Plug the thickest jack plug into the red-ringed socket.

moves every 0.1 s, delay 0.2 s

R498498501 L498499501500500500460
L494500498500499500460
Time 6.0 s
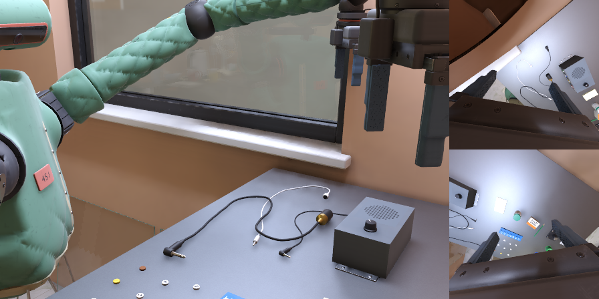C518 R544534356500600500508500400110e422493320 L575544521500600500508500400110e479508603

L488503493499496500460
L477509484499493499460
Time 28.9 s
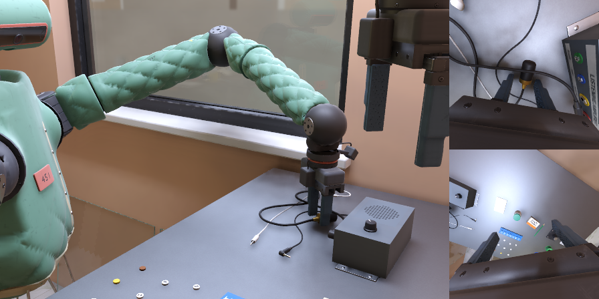C518 R543534356500600500508500400110e422493320 L552614473500600500531500405042e496526583

L498499501500500499477
hold
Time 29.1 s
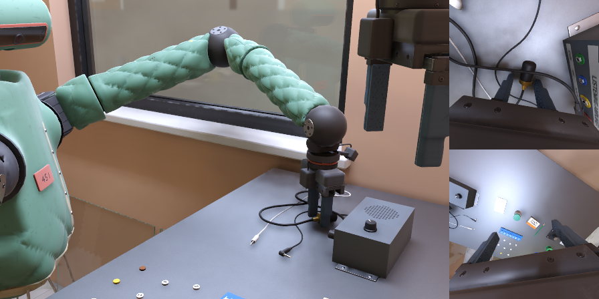C518 R543534356500600500508500400110e422493320 L552614473500600500531500405042e496527583

L499498500
hold
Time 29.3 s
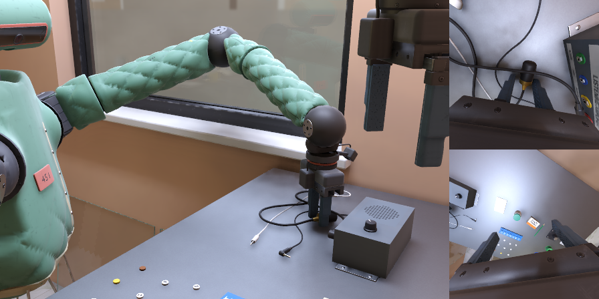C518 R543534356500600500508500400110e422493320 L552615473500600500531500405026e496527583

L499498501499499500500
L499498501499496500493
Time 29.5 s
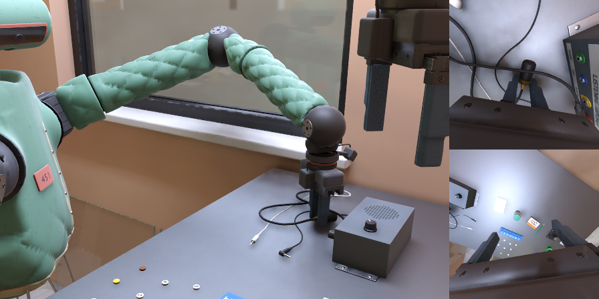C518 R543534356500600500508500400110e422493320 L552614473500600500531500405024e496527583

L499498500500492500504
L500498499500488500500
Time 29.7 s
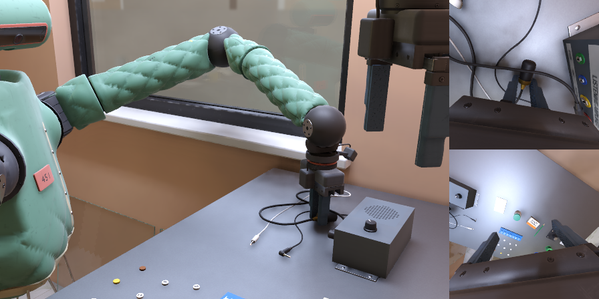C518 R543534356500600500508500400110e422493320 L552614473500600500532499405023e496527583

L500498498500484500500
L500498498500482500500e503499489
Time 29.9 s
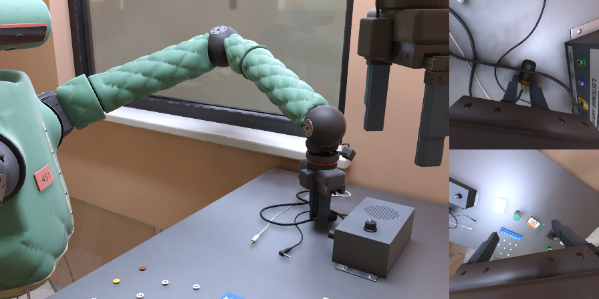C518 R543534356500600500508500400110e422493320 L552614473500600500539500408023e496527583

L500498499500483500500
L501498499500483500500
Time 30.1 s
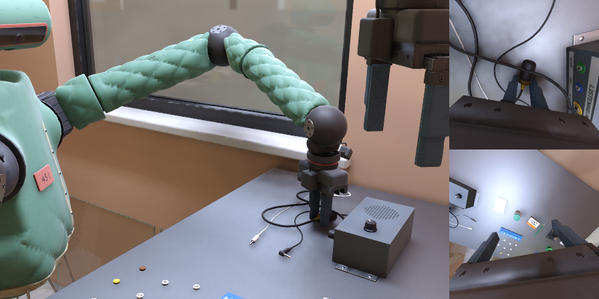C518 R543534356500600500508500400110e422493320 L553614472500600500550500414023e496526582

L501498499500483500500
L500498499500487500500
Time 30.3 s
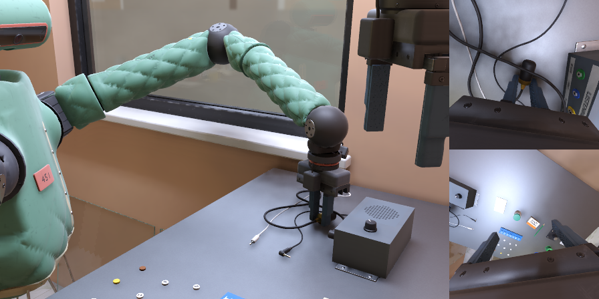C518 R543534356500600500508500400110e422493320 L553614472500600500561500421023e496524581

L499498500500491500512e503500491
hold
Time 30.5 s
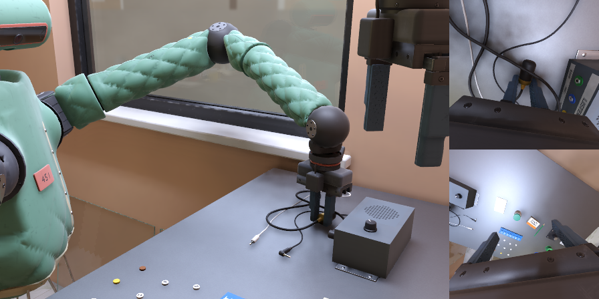C518 R543534356500600500508500400110e422493320 L553614472500600500570500429023e496524580

hold
L499499501
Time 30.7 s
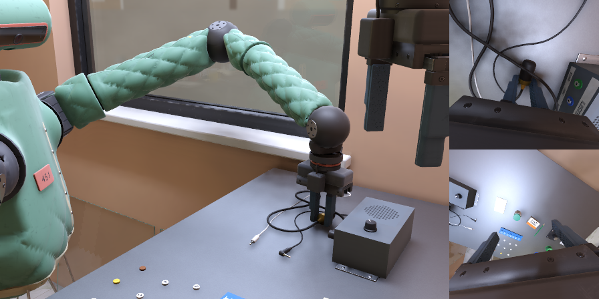C518 R544534356500600500508500400110e422493320 L553614471500600500574500433027e496523579

L499498501
L499491501
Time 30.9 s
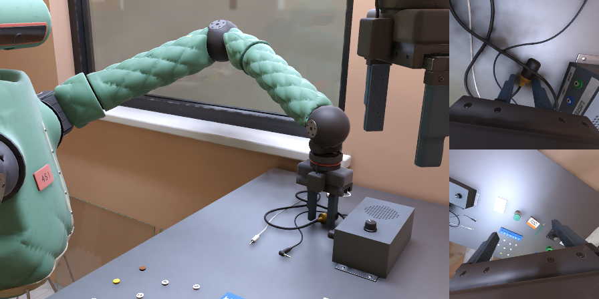C518 R543534356500600500508500400110e422493320 L553614471500600500574500433035e496522579

L499482501
L499469501
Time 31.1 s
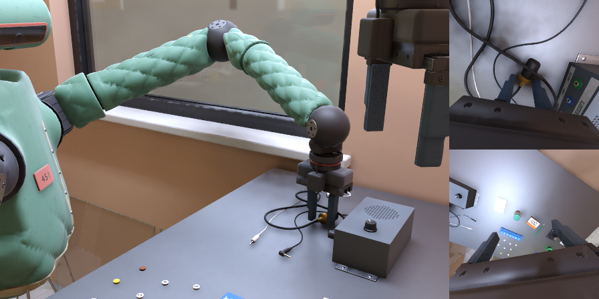C518 R543534356500600500508500400110e422493320 L553614471500600500574500433035e496522579

L499462501e495488497
L499467500
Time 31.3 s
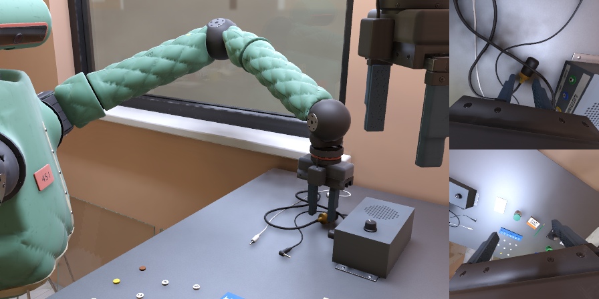C518 R544534356500600500508500400110e422493320 L554609471500600500574500433035e495521579

L499480500
L499491501500499500500
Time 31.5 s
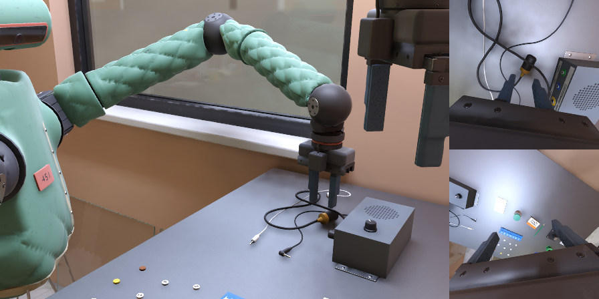C518 R543534356500600500508500400110e422493320 L554601472500600500574500433035e493517580

hold
hold
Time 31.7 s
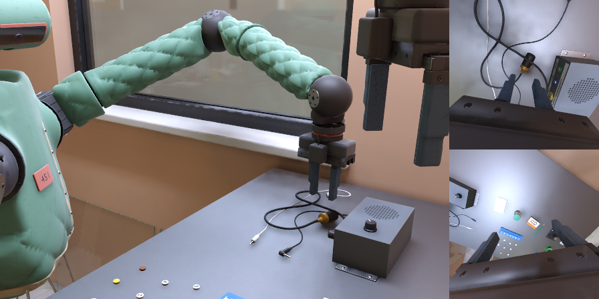C518 R543534356500600500508500400110e422493320 L553598471500600500574500433035e492516580

hold
R498498501
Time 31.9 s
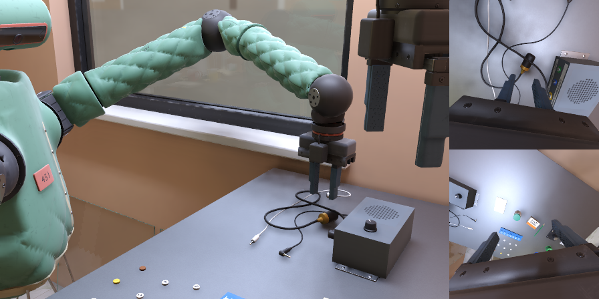C518 R544534356500600500508500400110e422493320 L554598471500600500575500433035e492515580

hold
L499498501500501500500
L500499503500502500500
L501499507500505500500e502503497
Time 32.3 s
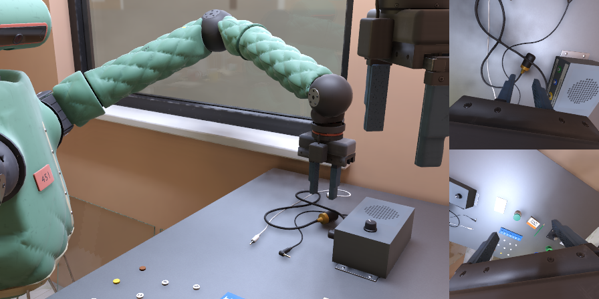C518 R543534356500600500508500400110e422493320 L553598471500600500575500433035e492515580

L503500512500508500500e501502499
L505500516500511500500e501503502
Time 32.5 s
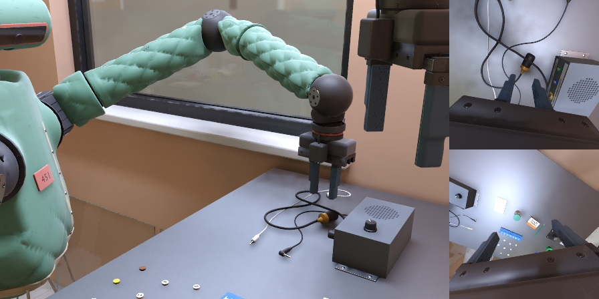C518 R543534356500600500508500400110e422493320 L554598472500600500574500432035e492515580

L507501520500514500500e500502504
L508501523500517500500e499501505
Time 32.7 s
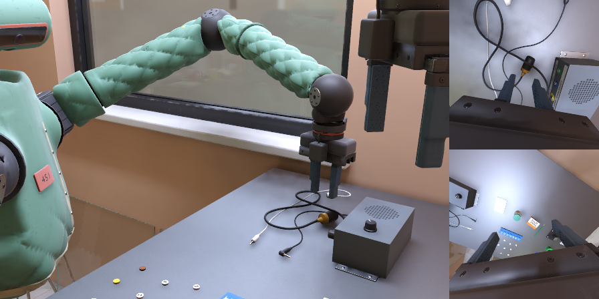C518 R544534356500600500508500400110e422493321 L555598474500600500570500428035e491514581

L508501526500519500500e498501507
L508501528500520500500e498501508
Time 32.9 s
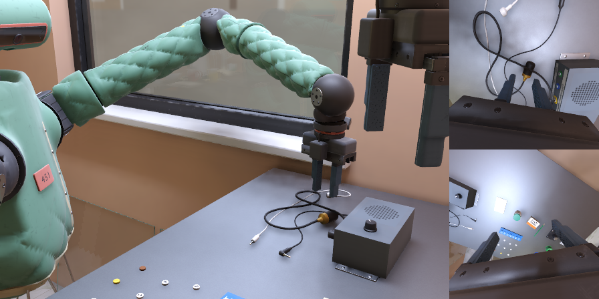C518 R543534356500600500508500400110e422493320 L556599478500600500562500421035e491514583

L509501530500521500500e497500508
L509501530500521500500e497500508
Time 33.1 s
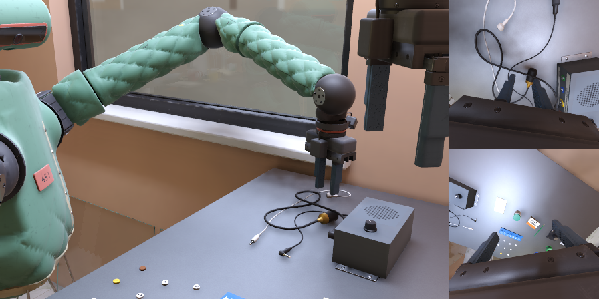C518 R543534356500600500508500400110e422493320 L558599483500600500550500413035e489513586

L508501529500520500500e497501507
L507500529500520500500e497501508
